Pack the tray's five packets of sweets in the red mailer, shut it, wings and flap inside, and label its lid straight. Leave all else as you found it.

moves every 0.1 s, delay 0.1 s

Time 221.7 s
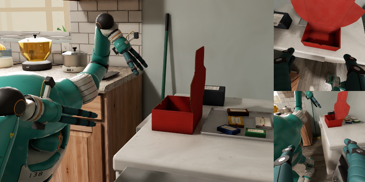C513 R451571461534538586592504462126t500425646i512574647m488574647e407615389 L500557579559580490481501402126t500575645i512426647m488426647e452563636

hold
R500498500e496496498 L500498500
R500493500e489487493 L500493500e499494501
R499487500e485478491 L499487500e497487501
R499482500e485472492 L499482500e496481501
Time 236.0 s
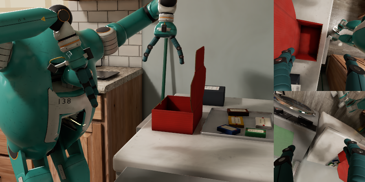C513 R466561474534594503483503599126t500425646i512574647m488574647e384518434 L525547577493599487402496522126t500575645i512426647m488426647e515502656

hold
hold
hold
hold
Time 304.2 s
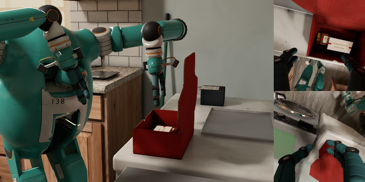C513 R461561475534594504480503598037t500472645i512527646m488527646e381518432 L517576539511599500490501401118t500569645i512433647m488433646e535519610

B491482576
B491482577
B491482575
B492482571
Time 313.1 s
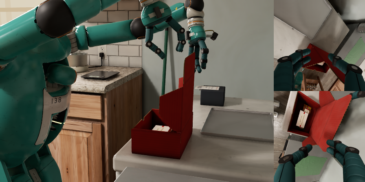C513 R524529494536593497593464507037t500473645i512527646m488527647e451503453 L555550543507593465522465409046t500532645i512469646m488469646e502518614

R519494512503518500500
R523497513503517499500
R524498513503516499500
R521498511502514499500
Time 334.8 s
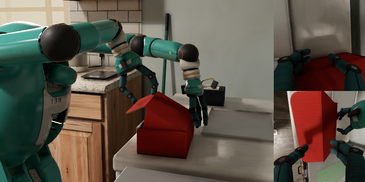C513 R502570511544589489586455478057t500462645i512536647m488537647e452521448 L550594513515595472457481412046t500532646i512469646m488470646e501535593

R505512499500501499500 L496502500
R507511498500500499500
R509506497499500498500
R511501497499500497500
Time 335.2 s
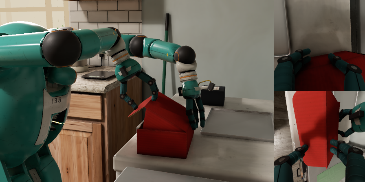C513 R504575511545588488586453478058t500462645i512536647m488537647e453524448 L548594513515595472457480412046t500532646i512469646m488470646e501536594

R512496497499500496500t500501501
R511494497499500496500
R509494498499500496500
R507495498499500497500t500503500
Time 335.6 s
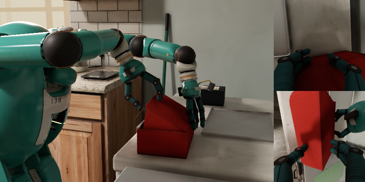C513 R509574509550586487583448478060t500460646i512536647m488537647e453523449 L548594513515595472457480412046t500532646i512469646m488470646e501536594

R505498499
R503499499500500499500t500504500
R501500500t500504499
hold
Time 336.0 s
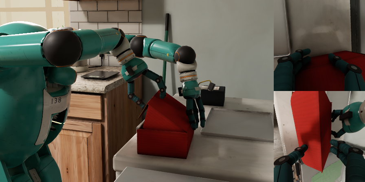C513 R510573509551585487582447479059t500460646i512536647m488537647e453523449 L548594513515595472457480412046t500532646i512469646m488470646e501536594

Rt500504499
hold
Lm500499500
R500501500t500506500i500496500m500496500
R500504500500500501500t500505500i500495500m500495500
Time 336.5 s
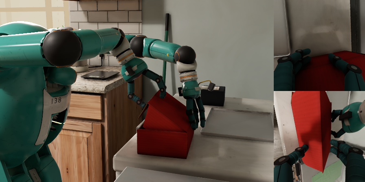C513 R510573509551585487582447479057t500462645i512536647m488536647e453523449 L548594513515595472457480412046t500532646i512469646m488469646e501536593

R501507500t500505500i500495500m500495500
R503507500501501501500t500505500i500495500m500495500
R505506499501501502500t500501500i500499500m500499500 Lt500501499
R506504499501500502500t500505499i500497499m500497499
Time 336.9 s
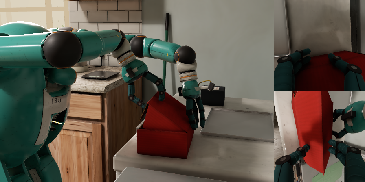C513 R510575509550586487583449478047t500467645i512531647m488531647e453524449 L548594513515595472457480412046t500532646i512469646m488469646e501536593

R506503499i500497499m500497499
R506502499501500501500
R506502499500500501500
R503505500499500497500
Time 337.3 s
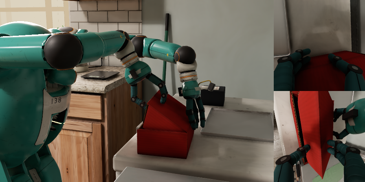C513 R512576508547587488584451477044t500468645i512528646m488528646e454525450 L548594513515595472457480412046t500532645i512469646m488469646e501536593

R499509501498500492500e498503498 Lt500501501m500500501
R495513501497500488500e498506497
R494513502497500486500
R494511502498500490500t500504500i500497500m500497500
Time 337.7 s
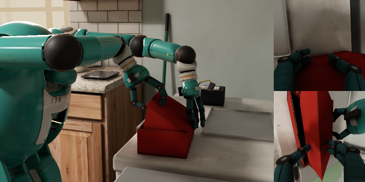C513 R511580509558580485578440480041t500470644i512528646m488528646e453527449 L548594513515595472457480412047t500532645i512469646m488468647e501536593

R497505501499500493500t500504500
Rt500504500i500497500m500497500
R500502500t500499502i500503501m500502501 Lm500501499
Rm500503501 Lt500500501
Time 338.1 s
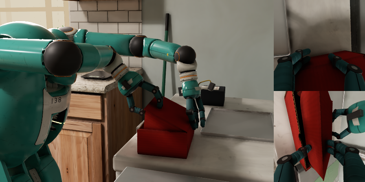C513 R510581509564575483572434481038t500471644i512526646m488527646e453529449 L548594513515595471457480412047t500532645i512469646m488468647e501536593

Rt500498501 Lm500501499
Ri500501500
hold
Lt500500499
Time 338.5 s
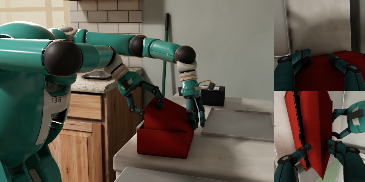C513 R510581509564575483572434481043t500469646i512529647m488529647e453529449 L548594513515595471457480412046t500532646i512469646m488469646e501536593

R500501501t500501500i500499500m500499500
R495502503t500505499i500496499m500496499 L502499500
R489503504500500501500t500507499i500495499m500495499 L505497501
R488505504501500505500m500495499 L508493503
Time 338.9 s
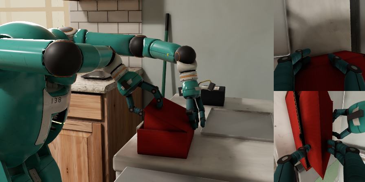C513 R509582510564575483572434481041t500470645i512528647m488528647e453530449 L549594513515595471457480412046t500532645i512469646m488469646e501535593

R490507504502500510500i500495499 L510489506
R492508503503500514500t500498500i500500501m500500501 L511483512
R494508502504500516500i500501500m500501500 L511478519500499499500
R495510502504500516500i500501500 L511476527499496499500
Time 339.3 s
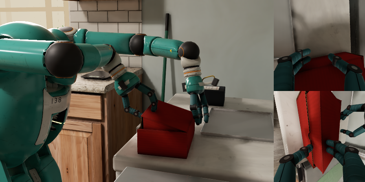C513 R504585511552585486582447479036t500474645i512527647m488527647e454530449 L553588517516595472457480412046t500532645i512469646m488469646e502532596

R496511501504500514500e501501502 L510479534498493500500
R497512501503500510500 L510486542497489500500
R499511500501500506500m500498500 L509491548495484500500
R499511500500500504500i500498500 L508494552495482499500
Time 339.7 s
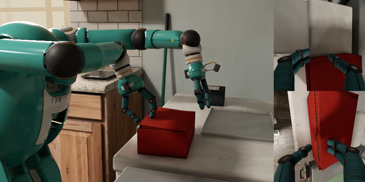C513 R503589512536593491590463476040t500472645i512528647m488529647e454531450 L557580532520593470469478408046t500532645i512469646m488469646e502529614

R500508500m500497500 L508494553495482499500
R500505500 L508494550494482499500
Ri500498500 L509495551494482499500
R500503499501500501500m500497499 L509495552495482499500
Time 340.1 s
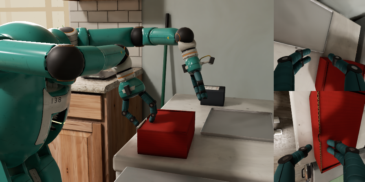C513 R502591512534594491590465476039t500472645i512528647m488528647e454532450 L561577555531590469495470405046t500532645i512469646m488469646e498528635

L508495551495482499500
L507495551494482499500
Ri500498500m500496500 L506496551493482499500
Ri500497500 L505497553493482499500e476491536
